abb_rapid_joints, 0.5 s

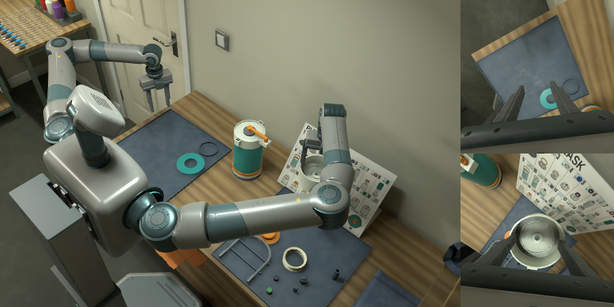R joints 103 47 -99 85 98 -91 7, 673 -348 319, 0 -1 -100, 52 -86 1, 104. L joints 103 64 -104 112 94 -86 119, 540 386 257, 0 0 -100, 95 -31 0, 64. Torso joints 782. Base. Camera -221 -744 1393, 50 46 -73, 69 -72 1
T_ROB_R: MoveAbsJ [103.4,46.6,-99.0,85.1,98.5,-91.3,6.7], vmax, fine, tool0;
T_ROB_R: g_MoveTo 104.3;
T_ROB_L: MoveAbsJ [102.9,63.9,-103.5,112.1,94.3,-86.0,119.5], vmax, fine, tool0;
T_ROB_L: g_MoveTo 64.0;
Set_torso [782.3];
Set_base [0.0,0.0,0.0];

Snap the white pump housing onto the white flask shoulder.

T_ROB_R: MoveAbsJ [104.8,31.0,-95.4,82.1,101.7,-93.9,-3.6], vmax, fine, tool0;
T_ROB_R: g_MoveTo 113.4;
T_ROB_L: MoveAbsJ [102.8,64.0,-103.6,112.2,94.2,-85.8,119.5], vmax, fine, tool0;
Set_torso [784.0];
Set_base [-0.1,0.0,0.0];
